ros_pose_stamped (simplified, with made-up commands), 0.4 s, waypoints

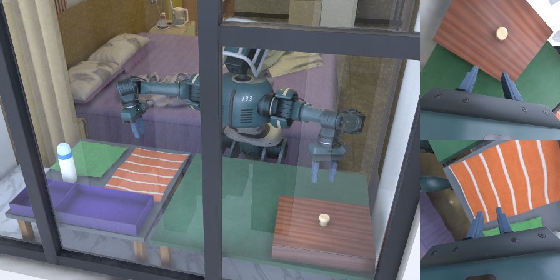R 444 -292 149, -4 18 -98, 100 7 -3, 29. L 470 492 176, 23 4 -97, 58 -81 10, 52. Base. Camera 1729 712 1053, -76 -40 -51, -45 89 -1
right_pose: {position: {x: 0.4437, y: -0.2923, z: 0.1492}, orientation: {x: -0.682, y: -0.726, z: -0.053, w: 0.075}}
right_gripper: {position: 0.0288}
left_pose: {position: {x: 0.4699, y: 0.4915, z: 0.1757}, orientation: {x: 0.943, y: 0.310, z: 0.116, w: 0.014}}
left_gripper: {position: 0.0516}
base: {forward: 0.0000, left: 0.0000, turn_left: 0.000}

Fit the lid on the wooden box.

finished: true
